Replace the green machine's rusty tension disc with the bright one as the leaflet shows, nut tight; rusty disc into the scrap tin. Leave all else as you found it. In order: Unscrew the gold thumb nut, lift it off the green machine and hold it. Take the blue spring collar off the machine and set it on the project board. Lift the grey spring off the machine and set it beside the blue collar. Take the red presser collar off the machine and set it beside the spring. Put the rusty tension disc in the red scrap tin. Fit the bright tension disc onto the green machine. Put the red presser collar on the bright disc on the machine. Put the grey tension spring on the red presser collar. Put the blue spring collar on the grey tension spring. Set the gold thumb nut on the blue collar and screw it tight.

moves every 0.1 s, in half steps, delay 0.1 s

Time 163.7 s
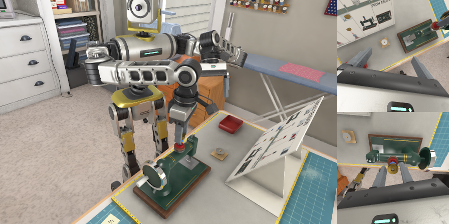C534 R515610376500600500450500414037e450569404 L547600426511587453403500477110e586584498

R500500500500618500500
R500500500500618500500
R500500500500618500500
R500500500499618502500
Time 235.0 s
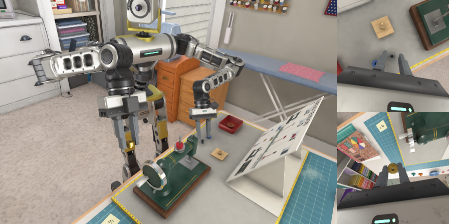C534 R480594346517589458575516564027e412568403 L546651427511588453403500478032e588598507

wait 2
L501514498
L501528498
L500534500
L499528502
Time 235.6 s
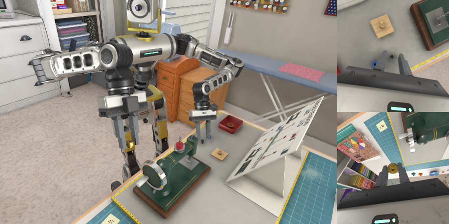C534 R480594346517589458575516564027e412568403 L546654427511588453403500478032e588599507

L499516502
hold
hold
L500500500500500500478
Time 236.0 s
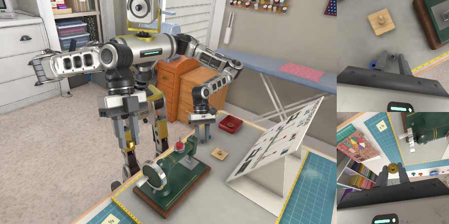C534 R480594346517589458575516564027e412568403 L546658427511588453403500478032e587601507

hold
hold
hold
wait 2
L501476498
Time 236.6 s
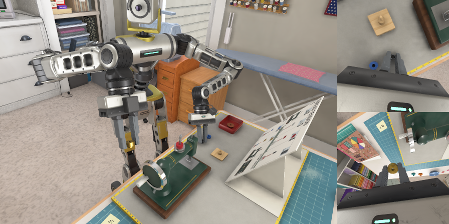C534 R480594346517589458575516564027e412568403 L546658427511588453403500478013e587601507

L499450497500502500500
L496424494500506500500
L492406491500512500500e509446492
L492394487502516501500
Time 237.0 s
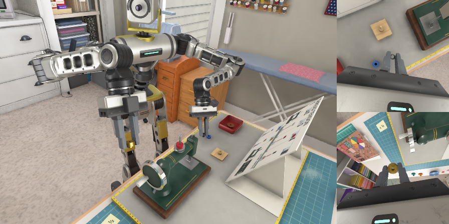C534 R480594346517589458575516564027e412568403 L546645426509588453402500481013e588597507

L490392486502516501500
L489394483500514500500
L486398478500514500500
L478404465500514500500
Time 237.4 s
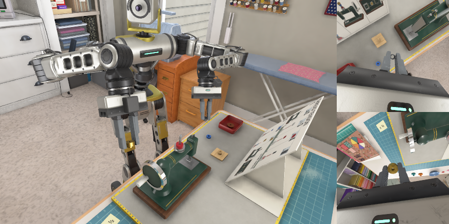C534 R480594346517589458575516564027e412568403 L544621423504588452400500493013e589584504

L470412452500514500500
L463428436500512500500
L455448421500508500500
L449470413497504501500
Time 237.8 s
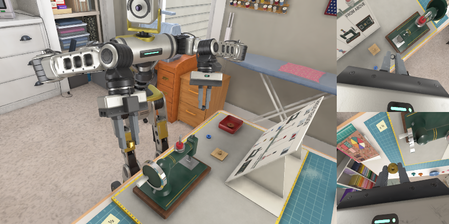C534 R480594346517589458575516564027e412568403 L536604411499588453400500502013e582575493

L447486408
L448496406498500499500
L448502406
L449506409
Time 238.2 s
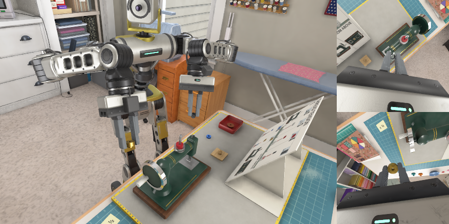C534 R480594346517589458575516564027e412568403 L524601391498588453400499504013e566571477

L454508417
L469514443
L485518470
L496514486
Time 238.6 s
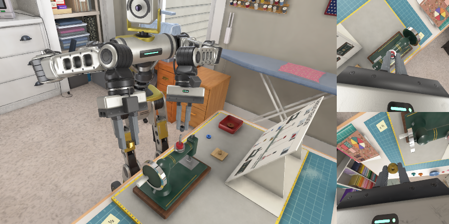C534 R480594346517589458575516564027e412568403 L515603376498588453400500504013e547570466

hold
hold
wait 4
L500502500
L499506502
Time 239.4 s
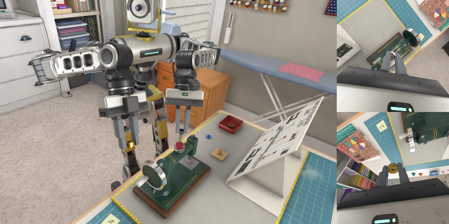C534 R480594346517589458575516564027e412568403 L515604375498588452400500504013e545571466

L499514502
L499520502
L498530499
L500538500
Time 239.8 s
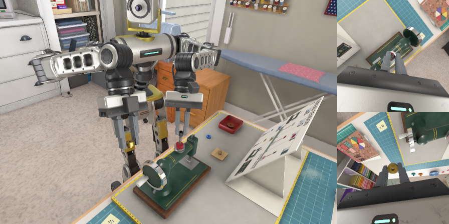C534 R480594346517589458575516564027e412568403 L515607375498588452400500504013e546572466

L500536500
L500524500
L500514500
L500504500500500500515
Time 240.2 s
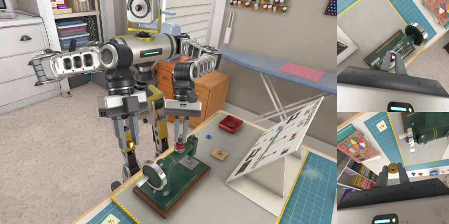C534 R480594346517589458575516564027e412568403 L515614375498588452400500504013e547576466

hold
hold
hold
hold
hold
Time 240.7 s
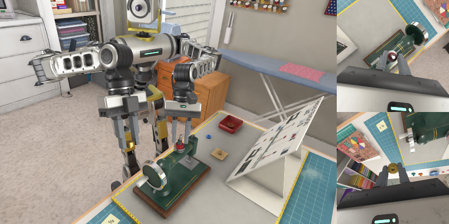C534 R480594346517589458575516564027e412568403 L515614375498588452400500504028e547576466

L500490500
L500478500
L500464500
L502454505
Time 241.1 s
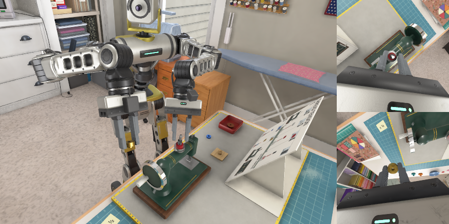C534 R480594346517589458575516564027e412568403 L515611375498588452400500504028e547575466

L515452524500496500500
L531460546500492500503
L546478569500486500500
L556496583502484501500
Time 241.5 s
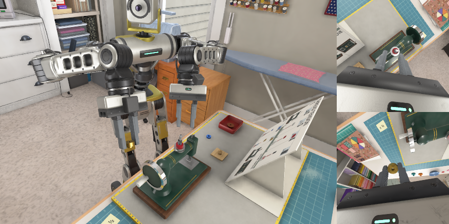C534 R480594346517589458575516564027e412568403 L520602382500588452400500499031e552570469

L558506590502482501500
L557508592502482501505
L557510592502482501500
L558512590502482501500
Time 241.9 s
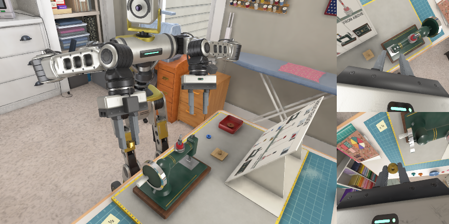C534 R480594346517589458575516564027e412568403 L534603404507588452401500484036e575571485

L558522590504484501500
L557532587504484501504
L552546581503484499500
L547562573503488499500
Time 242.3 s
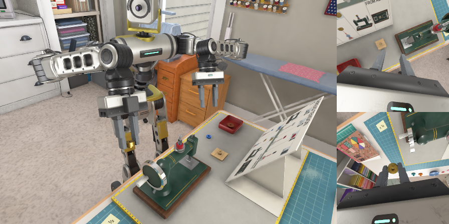C534 R480594346517589458575516564027e412568403 L545608421512588454404499473040e585574497

L539578560502492501500
Re500500500 L529590546502494501500e522538554
L519598532
L514602522500498500500
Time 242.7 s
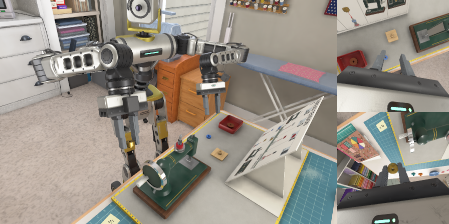C534 R481594346517589458575516564027e412568403 L553625433515588456405500468040e592582510

L511602518
L509596516
L506574513
L504548508
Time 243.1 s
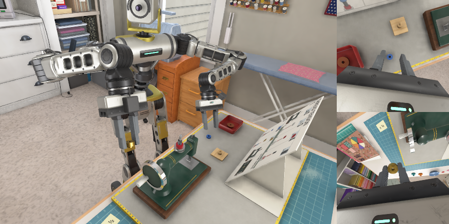C534 R480594346517589458575516564027e412568403 L555647437515588456406500467040e593592516

L502524505
hold
hold
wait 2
L499514497e499500496
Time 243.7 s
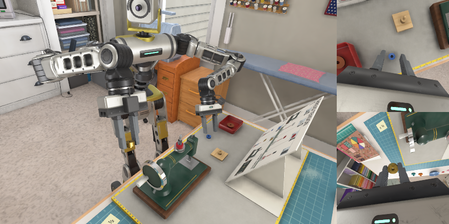C534 R480594346517589458575516564027e412568403 L556652438515588456406500467040e592596518

L498528499
L500532500
L500528500
L499516502
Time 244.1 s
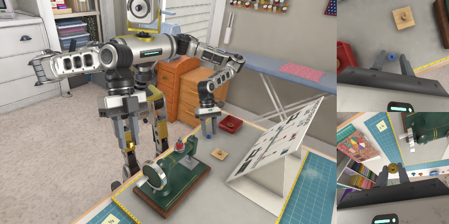C534 R480594346517589458575516564027e412568403 L556656438515588456406500467040e592597517

hold
hold
L500500500500500500477
hold
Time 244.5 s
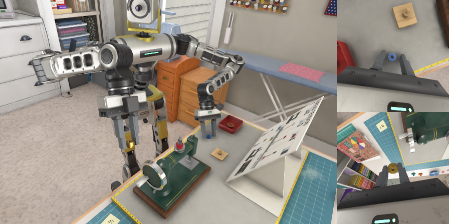C534 R480594346517589458575516564027e412568403 L555658438515588456406500467040e592598518

hold
hold
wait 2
L500478500500502500500
L499452497500504500500
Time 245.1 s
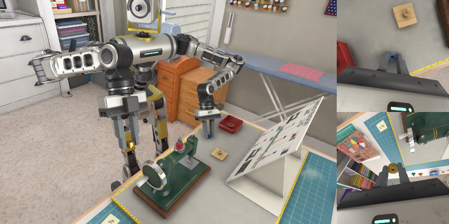C534 R480594346517589458575516564027e412568403 L555658438515588456406500467021e592598518

L494424492500510500500
L490404486500516500500
L488396485502520501500e505444491
L488396485502522501500e504442493
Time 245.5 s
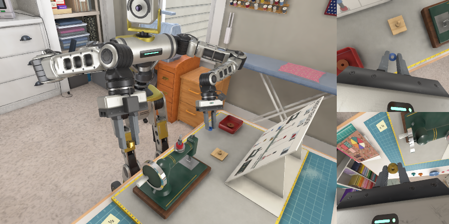C534 R480594346517589458575516564027e412568403 L554643436512588454403500474021e593591517

L486396480500522500500
L483398475500520500500
L475404462500518500500
L467414449500518500500
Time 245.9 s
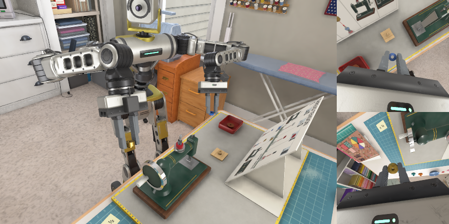C534 R480594346517589458575516564027e412568403 L551620432504589454400500490021e593580514

L459432433500514500500
L453448422498512499500
L447464414498508499500
L444478411498504499500
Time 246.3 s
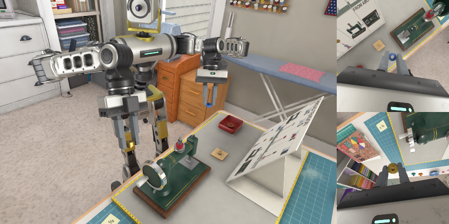C534 R480594346517589458575516564027e412568403 L542604418499589454400500502021e586572499

L443492408
L445500407
L445504407
L445504407
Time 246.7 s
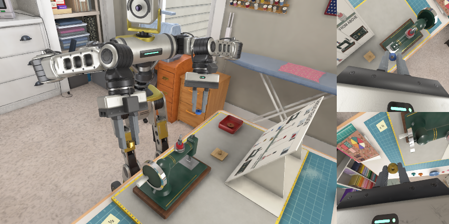C534 R480594346517589458575516564027e412568403 L530601398498589454400500504021e571569481

L448504412498500499500
L451506420
L467512442
L484518467
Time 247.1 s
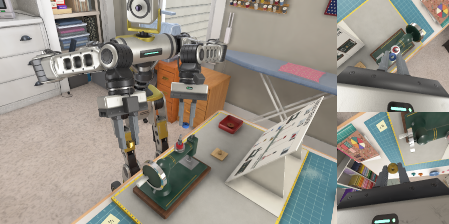C534 R480594346517589458575516564027e412568403 L517602379498589454400500504021e550569468

L496514486
hold
hold
hold
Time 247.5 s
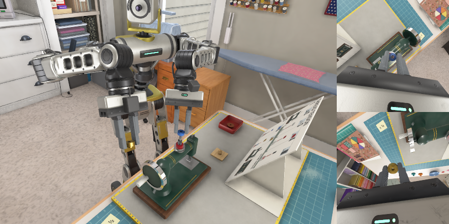C534 R480594346517589458575516564027e412568403 L515604375498588453400500504021e544570466

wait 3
L502504501
L501508503
L499516502
L500522500
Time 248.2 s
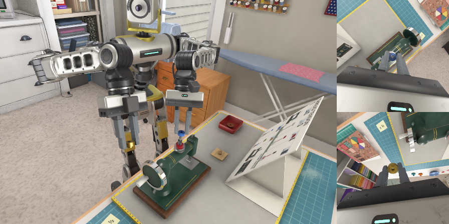C534 R480594346517589458575516564027e412568403 L515605375498588453400500504021e545570466

L500526500
L500524500
L500514500
L500506500500500500515
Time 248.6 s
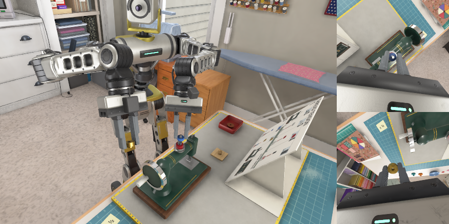C534 R480594346517589458575516564027e412568403 L515610375498588453400500504021e546573466

hold
hold
hold
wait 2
L500480500
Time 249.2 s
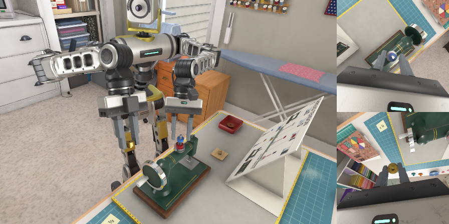C534 R480594346517589458575516564027e412568403 L515611375498588453400500504036e546573466

L501462504500500500509
L513454524500496500500
R503500503 L528456548500492500524
R516502514506500502500 L542472569500490500500
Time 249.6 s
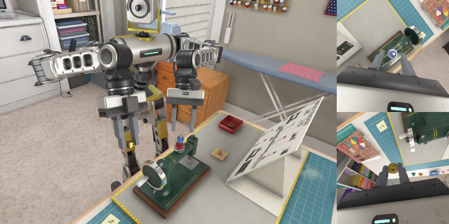C534 R480594346517589458575516564027e412568403 L517603379499588453400500502058e548570467

R533506528511500504500 L549490584500490500515
R552510545518500508500 L555500593500488500500
R568514559524500510500 L554500595499486502515
R575516566528500512500 L554500595500486500500
